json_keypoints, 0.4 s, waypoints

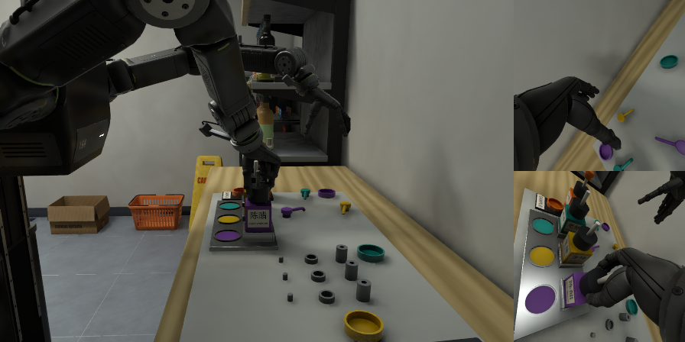R 467 -28 991, -2 -1 -100, 71 71 -2, 41, tips 12 13 105, 20 66 105, 5 66 105, -8 35 48, -18 34 43. L 662 131 1092, 1 0 -100, -92 40 -1, 81, tips 13 10 103, 18 -89 104, 3 -90 105, -11 -90 102, -24 -88 86. Base. Camera 379 -780 1217, 11 96 -24, 99 -11 0
{"right": {"points": [468.8, -27.0, 1111.2, 445.1, -49.9, 991.9, 488.1, -6.9, 990.6], "thumb": [11.9, 12.6, 104.5], "index": [19.8, 65.8, 105.4], "middle": [4.9, 66.4, 105.3], "ring": [-8.1, 35.0, 47.6], "little": [-18.1, 34.5, 43.1]}, "left": {"points": [661.4, 130.6, 1211.8, 615.9, 150.5, 1091.6, 708.3, 110.7, 1092.1], "thumb": [12.7, 10.3, 103.3], "index": [17.7, -89.0, 104.3], "middle": [3.3, -89.5, 105.2], "ring": [-10.5, -90.1, 102.1], "little": [-23.6, -87.9, 85.7]}, "base": [0.0, 0.0, 0.000]}

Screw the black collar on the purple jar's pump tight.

{"right": {"points": [470.4, -30.5, 1111.7, 447.9, -24.1, 991.7, 492.4, -36.9, 991.7], "thumb": [13.5, 26.3, 102.6], "index": [19.0, 58.3, 104.5], "middle": [4.6, 58.8, 103.3], "ring": [-8.2, 35.1, 47.4], "little": [-18.0, 35.0, 43.2]}, "left": {"points": [661.1, 130.4, 1212.0, 615.6, 150.5, 1091.8, 708.0, 110.7, 1092.2]}}
